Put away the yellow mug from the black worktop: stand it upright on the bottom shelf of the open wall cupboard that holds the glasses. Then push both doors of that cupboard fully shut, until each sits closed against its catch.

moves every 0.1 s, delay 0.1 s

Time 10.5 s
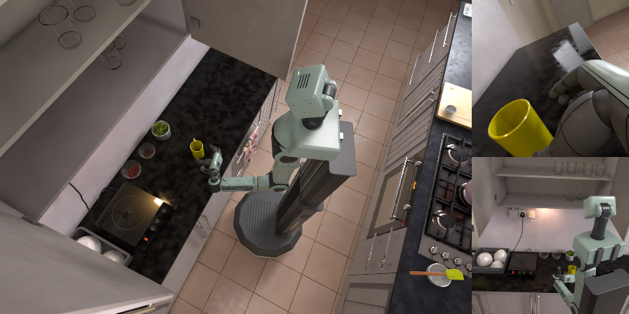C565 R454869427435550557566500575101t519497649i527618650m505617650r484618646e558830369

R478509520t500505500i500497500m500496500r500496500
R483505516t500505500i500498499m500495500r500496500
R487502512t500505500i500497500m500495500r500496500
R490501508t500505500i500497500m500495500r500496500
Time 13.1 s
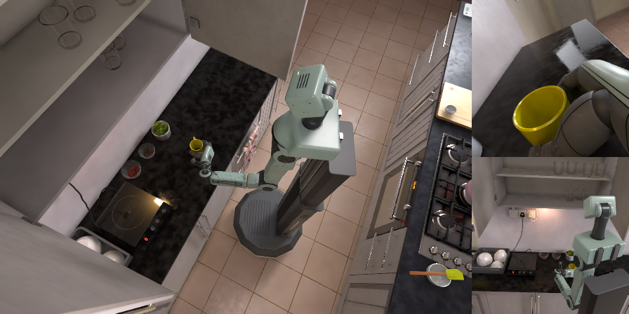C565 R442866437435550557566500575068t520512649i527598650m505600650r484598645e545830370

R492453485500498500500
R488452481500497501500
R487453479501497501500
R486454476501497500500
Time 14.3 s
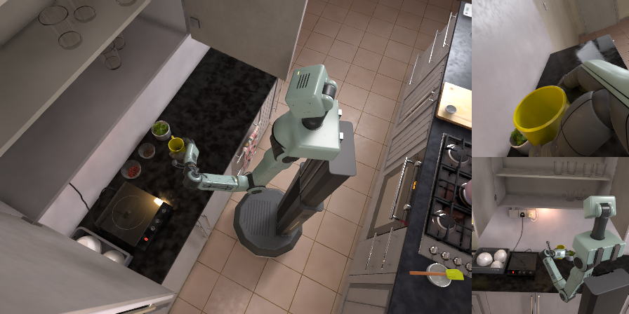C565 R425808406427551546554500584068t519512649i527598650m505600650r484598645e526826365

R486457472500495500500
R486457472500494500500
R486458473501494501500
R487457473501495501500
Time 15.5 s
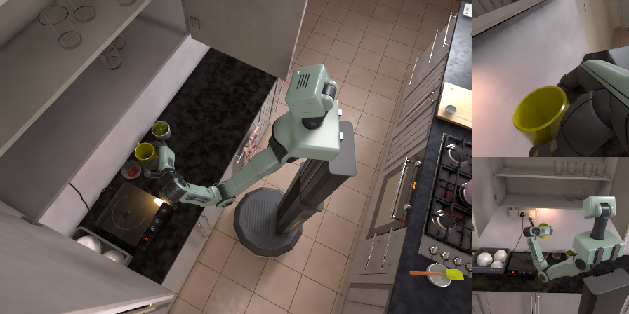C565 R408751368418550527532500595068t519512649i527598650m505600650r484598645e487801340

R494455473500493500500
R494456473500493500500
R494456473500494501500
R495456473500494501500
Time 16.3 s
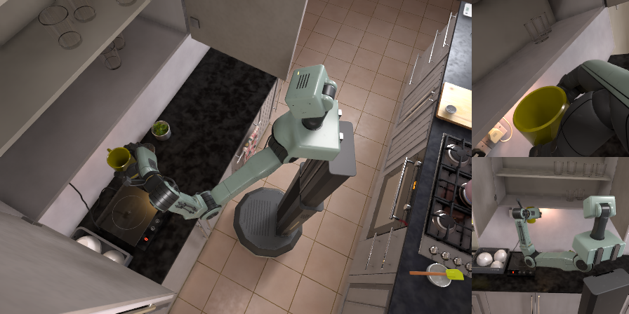C565 R403715345414550513515500599068t519512649i527598650m505600650r484598645e472769320

R490455479500494500500
R488460485500495501500
R487467492500496501500
R487477498500497501500
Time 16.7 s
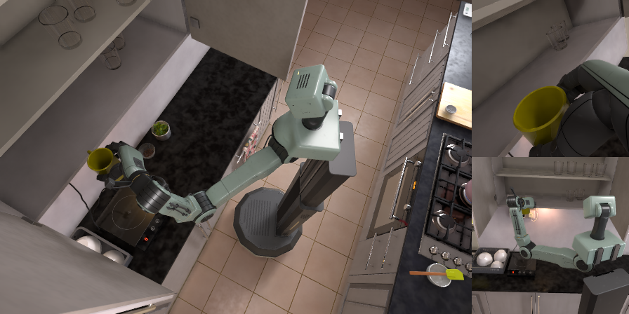C565 R398693334414550505506500600068t519512649i527598650m505600650r484598645e469750314

R490487502
R495494503
R499498501
hold
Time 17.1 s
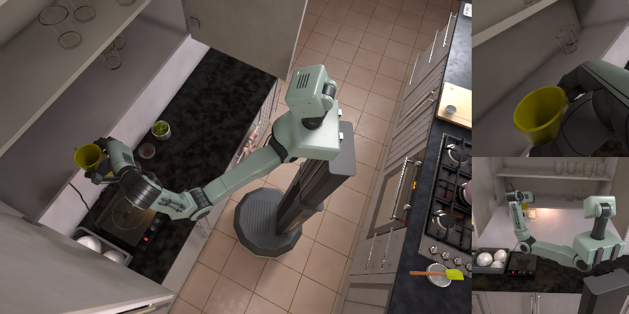C565 R393686334414550503504500600068t519512649i527598650m505600650r484598645e466743315

hold
hold
hold
hold
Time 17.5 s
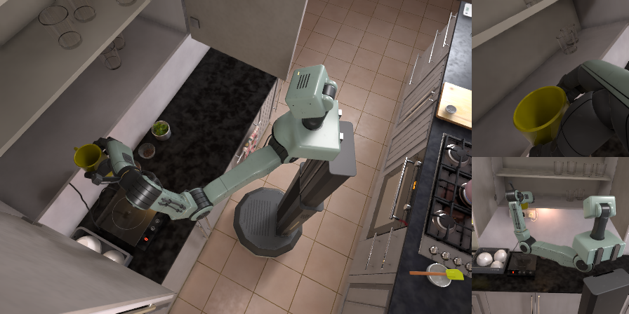C565 R393686333413550503503500600068t519512649i527598650m505600650r484598645e466743315

R501499501
R501499501
hold
hold
R493499504
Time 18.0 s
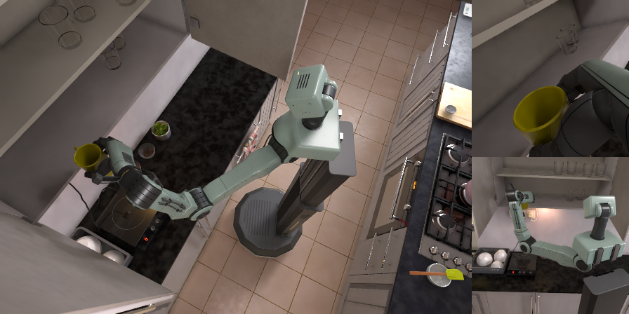C565 R393686334413550503503500600068t519512649i527598650m505600650r484598645e466743315

R484499509
R475500514
R469500517
R463499521
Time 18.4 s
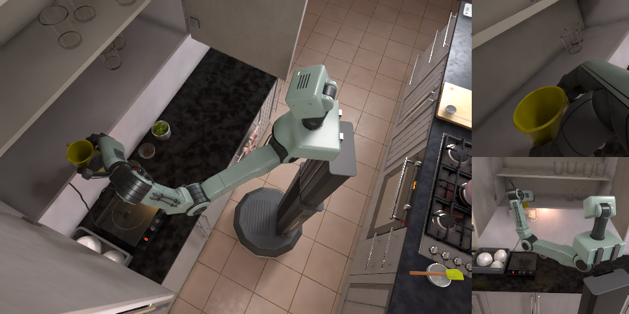C565 R385687338413550503504500600068t519512649i527598650m505600650r484598645e464742319

R459499523
R457499523i499481498m501491500
R458499522
R463500520
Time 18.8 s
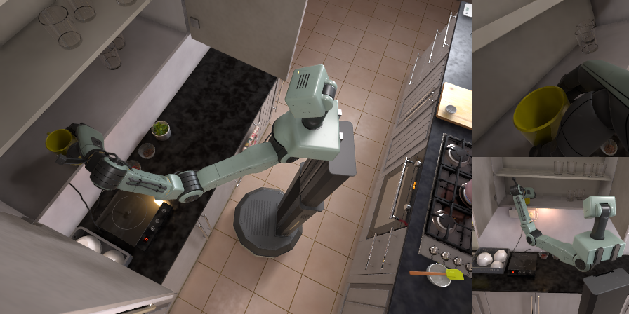C565 R366687347414550503504500600068t519512649i527598650m505600650r484598645e458737330

R469501517
R475502513
R481502510
R488503506
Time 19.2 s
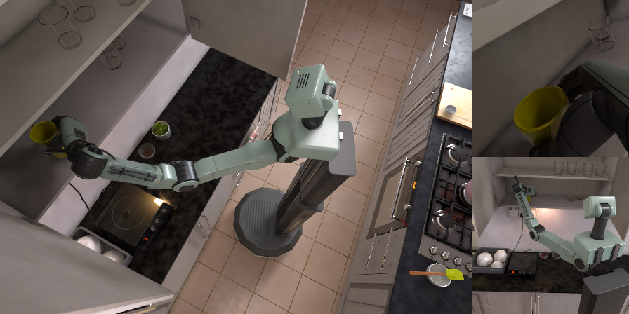C565 R352688354414550503504500600068t519512649i526598650m505600651r484598645e454731338

R492504505
R495505503
R498505501
R500504500
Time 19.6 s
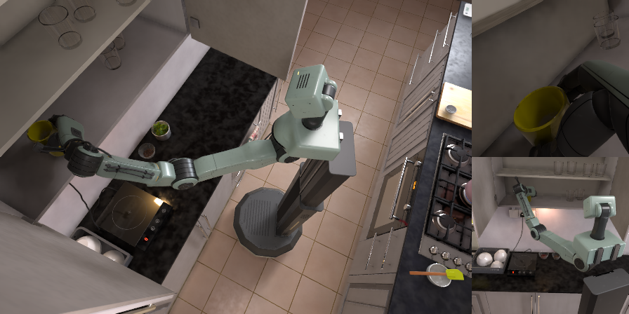C565 R348691356413550503503500600068t519512649i526598650m505600651r484598645e454730340

R501503500
R501503500
R501503500
hold
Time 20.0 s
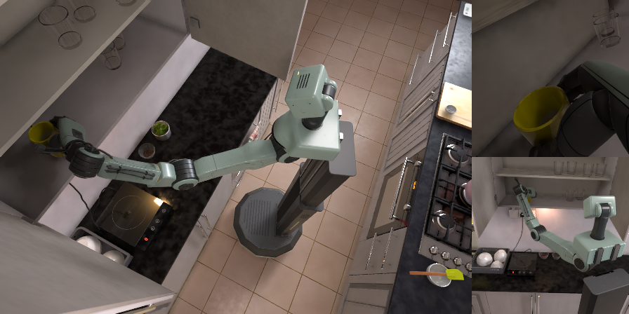C565 R348692356413550503503500600068t519512649i527598650m505600651r484598645e454732340

hold
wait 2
Rt500516498i500490499m500496499r500497500
R500500500t499500500i500499500m500499500r500499500
R500499500t500499500i500501500m500501500r500501500
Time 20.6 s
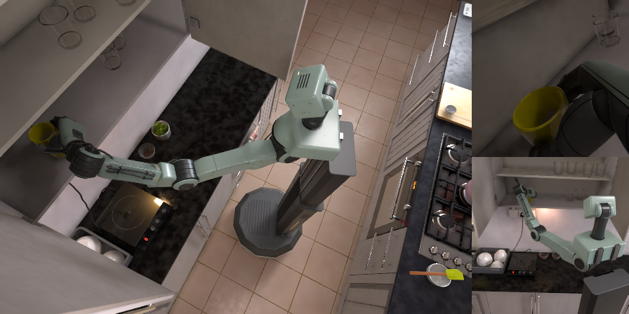C565 R349693356413550503503500600068t520511649i527598650m505600650r484598645e454732340

hold
Rt500501500i500501500m500502500r500502500
Rt500501500i500501500m500502500r500502500
Rt500497500i500506500m500505500r500506500
Rt500493500i500510500m500507500r500509500
Rt500490500i500512500m500509500r500511500
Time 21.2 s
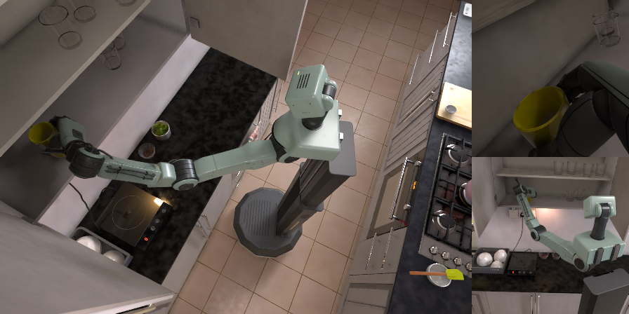C565 R348692356413550503503500600076t519508649i527603650m505604650r484603645e454732340

Rt500490500i500511500m500510500r500511500
Rt500490500i500510500m500511500r500511500
Rt500490499i500508500m500511499r500510500
R501500500t500490499i500509499m500511499r500508500
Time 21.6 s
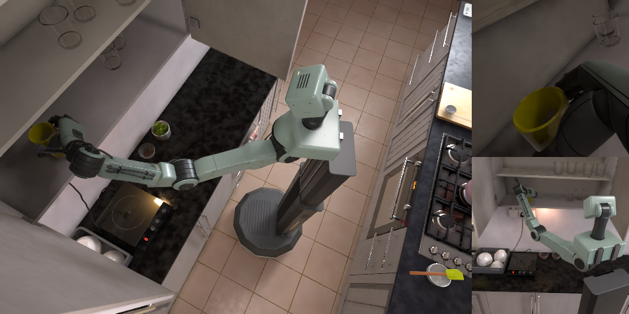C565 R348692356413550503503500600103t519495649i527618650m505617651r484617645e454732340

R509500500r500507500
R519500498501500500500r500505500
R529502494504500500500m500501500
R536505490508500500500
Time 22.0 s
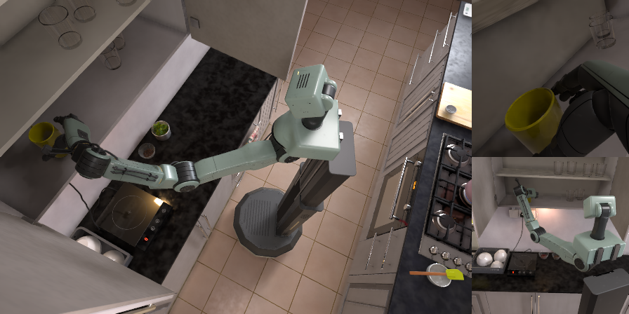C565 R354692356413550504503499600115t519487647i527625649m505626650r484626645e454735339

R535509485512500500500
R531512481515501500500
R526516479518501500500
R522518479519501500500
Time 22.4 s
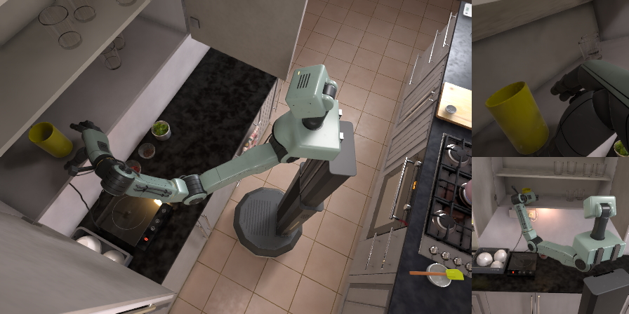C565 R369696349413547513503479598115t519487647i527625649m505626650r484626645e460751331

R519519478519502500500
R517520478519502499500
R516522476519502498500
R515523475519502499500
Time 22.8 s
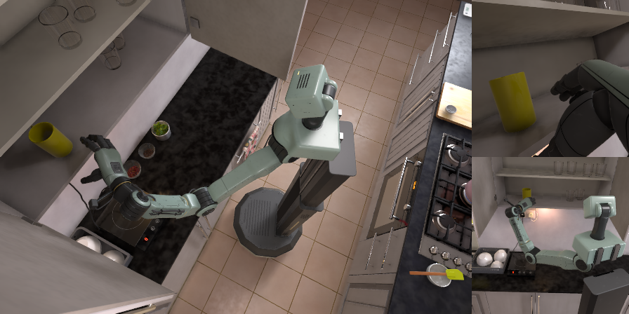C565 R377705340414542528505452588115t519487647i527625649m505626650r484626645e469767324

R514525474519501499500
R514526474518501498500
R514526473518502498500
R513526472518502498500
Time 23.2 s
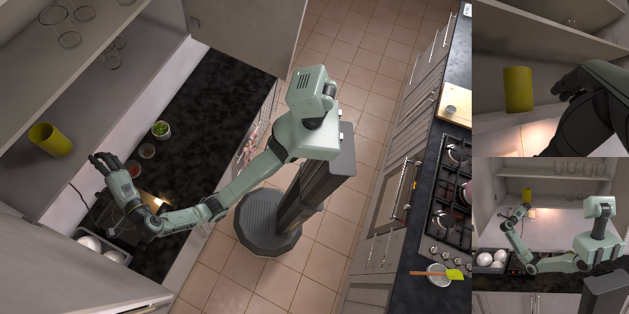C565 R384715329416535541505429570115t519487647i527625649m505626650r484626645e480782320

R511527469518502498500
R510527467518502497500
R510526465518502497500
R509526463518502497500
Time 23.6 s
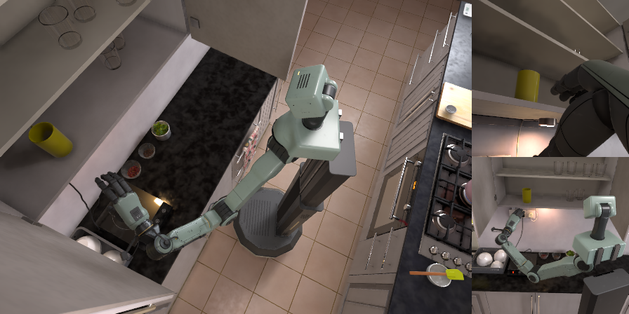C565 R390727315418524552504412547115t519487647i527625649m505626650r484626645e490791319

R508525462518502497500
R508523461518502497500
R507521459518502497500
R507520457518502497500
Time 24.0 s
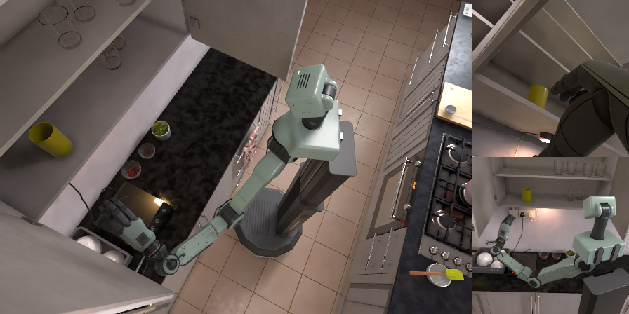C565 R394737298421511560501402520115t519487647i527625649m505626650r484626645e497796316

R507517457518503497500
R507515456518503497500
R507512457518503497500
R507509457518503497500
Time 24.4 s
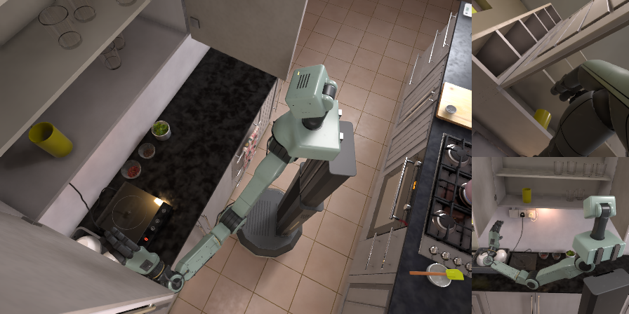C565 R397743281424499565498400496115t519487647i527625649m505626650r484626645e500794311

R508505458517504498500
R510500459517505498500
R512494461517506498500
R514487464516506500500
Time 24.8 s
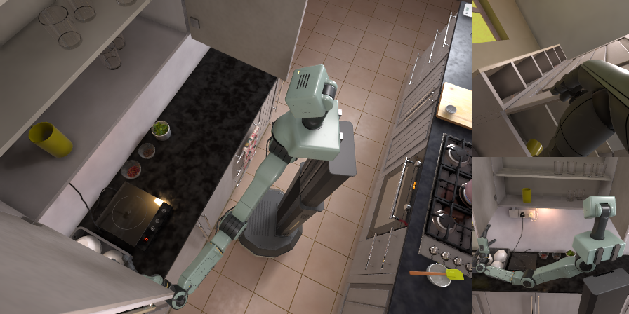C565 R402744260429480568493406466115t519487647i527625649m505626650r484626645e500787304

R516478471514507501500
R517472478512508502500
R516468486508509504500
R515467493505508505500
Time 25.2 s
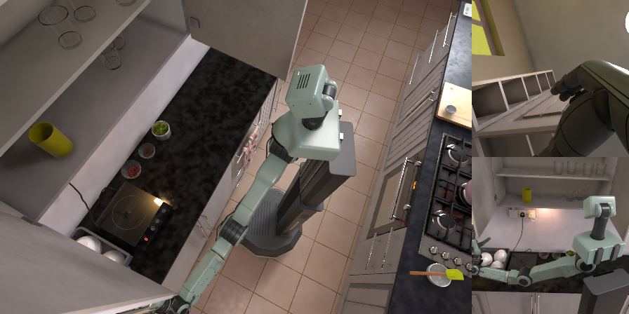C565 R409734248439464570490415448115t519487647i527625649m505626650r484626645e500778297

R512473498502506504500
R508482501501504503500
R504490501500503502500
hold
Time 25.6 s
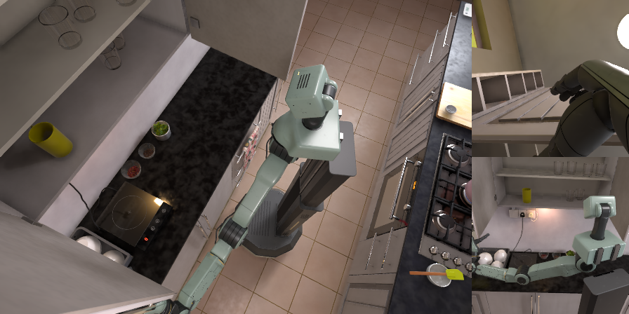C565 R415723247447459574490416446115t519487647i527625649m505626650r484626645e500774294

R499500500500500500500
hold
R500500501
hold
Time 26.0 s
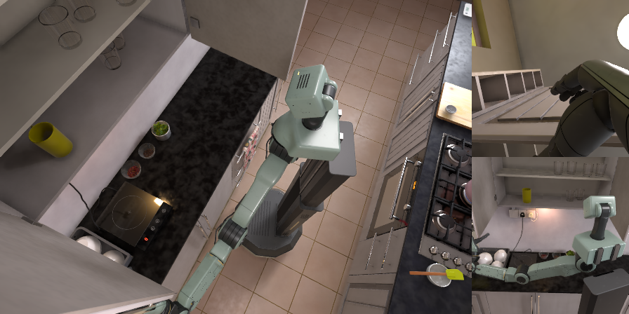C565 R414723247447459574490416447115t519487647i527625649m505626650r484626645e500772293

hold
hold
hold
hold
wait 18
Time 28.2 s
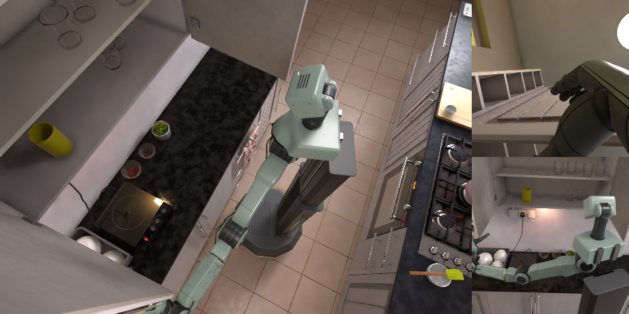C565 R414723247447459574490416447115t519487647i527625649m505626650r484626645e500773294

hold
hold
hold
R502500504
R504500508
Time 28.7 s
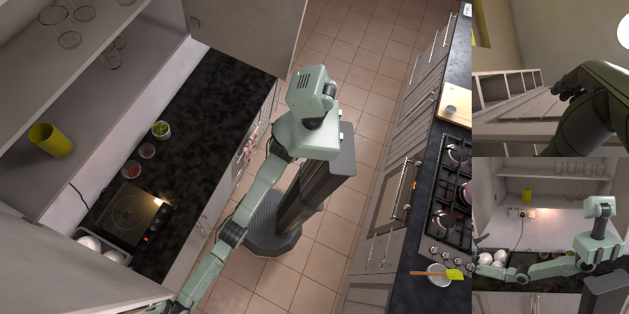C565 R414723247447459574490416447115t519487647i527625649m505626650r484626645e500773294

R505500511
R505499512
R505500512
R505500512
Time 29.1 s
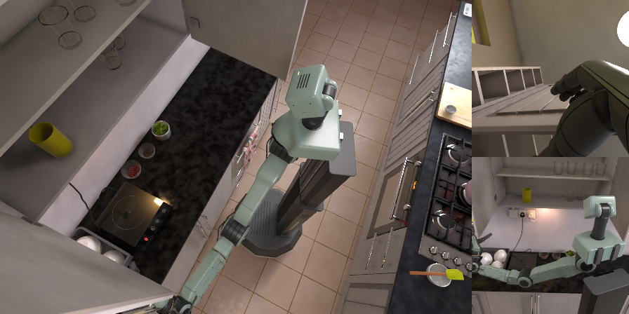C565 R417723252447459574490416447115t519487647i527625649m505626650r484626645e502780297

R506500512
R508500513499499500500
R511500518498498500500
R513500525496498501500
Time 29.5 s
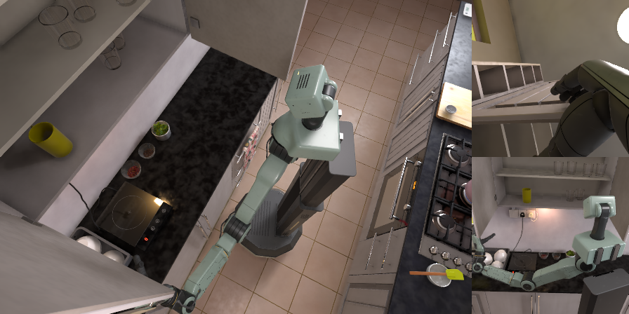C565 R419723257446460574490416447115t519487647i527625649m505626650r485628645e504788301

R515499534495497501500
R517499540495497500500
R516500545494496500500r498498501
R513500549493495500500r498498501
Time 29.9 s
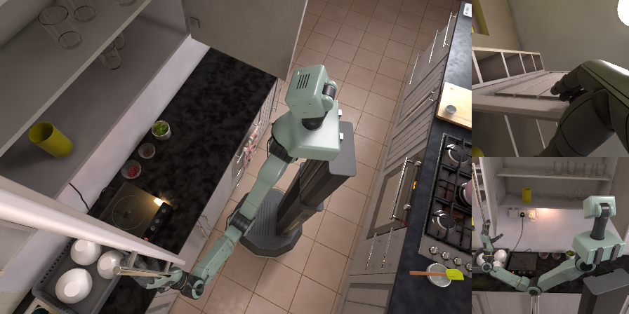C565 R425723273442465574492412453115t519487647i527625649m505626650r484627645e510800310

R510500552493495499500
R506500555493494499500r499497501
R502500556493493499500
R498499556493493498500
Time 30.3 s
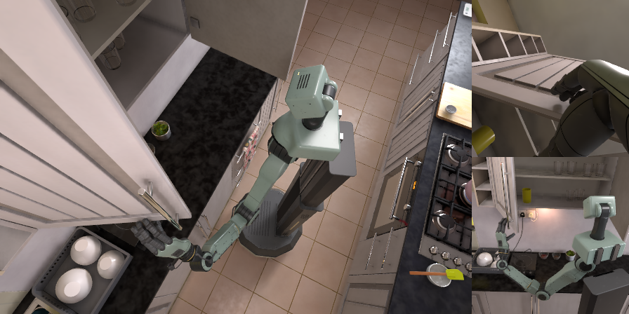C565 R428724296435474571494408461115t519487647i527625649m505626650r483626646e516812324

R494499555493493498500
R490499554493493497500r500499500
R485500553493492496500r500500499
R481499552494491496500
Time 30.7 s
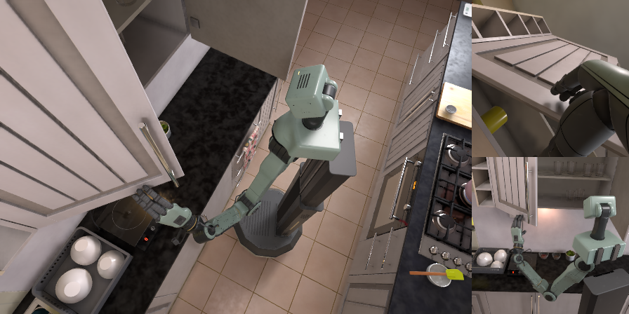C565 R424724320426485565493405470115t519487647i527625649m505626650r483625646e518818337

R479499549494491496500r500501500
R478499545494491496500
R478499538495491496500
R479499531496492496500
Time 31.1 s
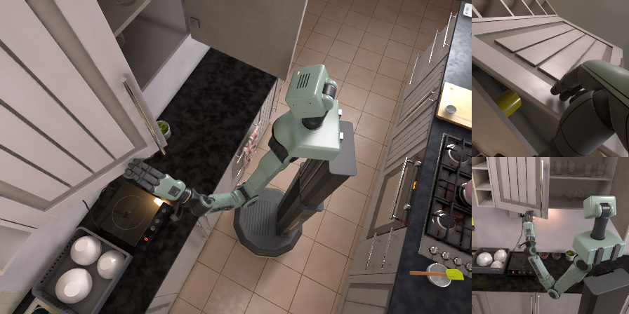C565 R415724340416495555491403477115t519487647i527625649m505626650r483626645e516821347

R480499526497493497500
R481499522497494497500
R483499519497495497500
R485499517498495497500
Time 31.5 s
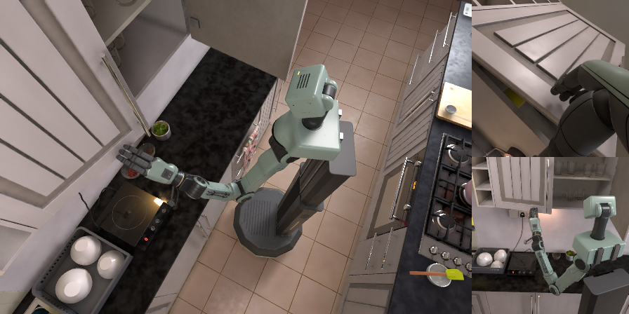C565 R406724351411502546488403481115t519487647i527625649m505626650r483626646e511820353

R486499514498495497500
R488499512498496498500
R489500510499497498500
R490500509499497498500
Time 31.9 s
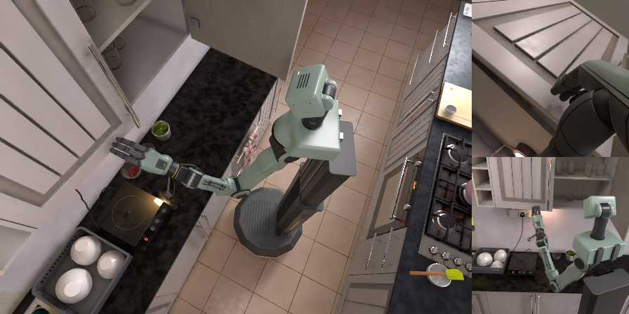C565 R400724357408506540486403483115t519487647i527625649m505626650r483626646e507819357

R492499508499497499500
R493499507499497499500
R493500506
R494500506500498499500
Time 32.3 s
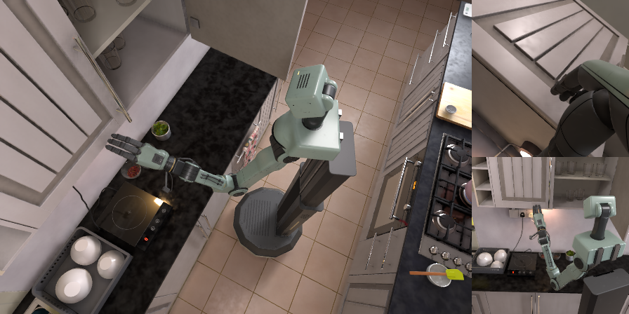C565 R396724360407509535484403483115t519487647i527625649m505626650r483626646e504817359

R494500505500498498500
R493499505499498498500
R493499505499498499500
R493500505
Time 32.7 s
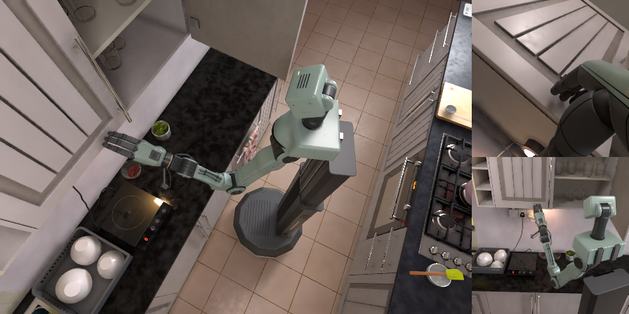C565 R393724362406511533483403483115t519487647i527625649m505626650r483626646e501816361

R494500504
hold
R495502503
hold
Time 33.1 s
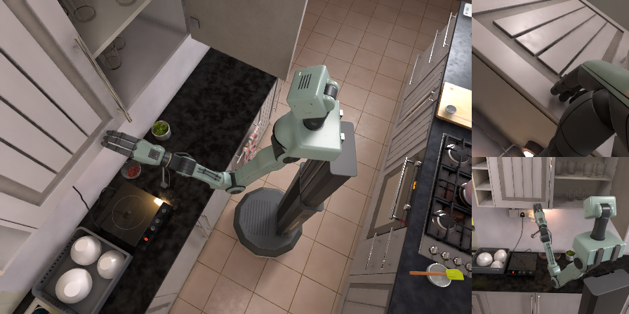C565 R392723363406510532484403483115t519487647i527625649m506624649r483626646e501816362

Rm499502501
R496502503499500498500m499502501
Rm499503501
R499503502
R506507500499499498500
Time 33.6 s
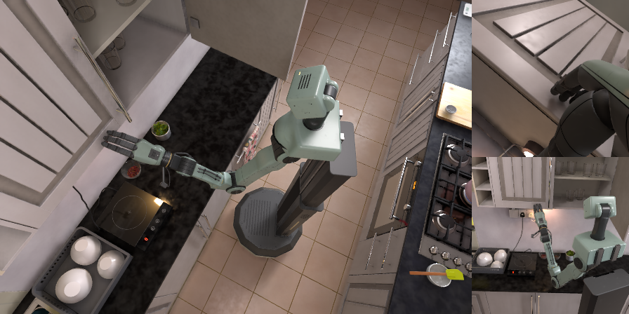C565 R392723363406510532484403483115t519487647i527625649m506625650r483626646e501816362

R516512501500497498500
R527519505500495499500m500499500
R532523511500493499500
R530524516500492499500
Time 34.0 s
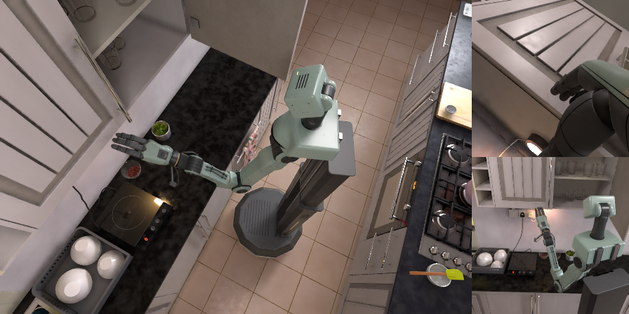C565 R400730364404512526483403482115t519487647i527625649m505627650r483626646e509820364

R525523520500493500500
R520520522500494500500
R518517522499494500500
R518514522498495500500
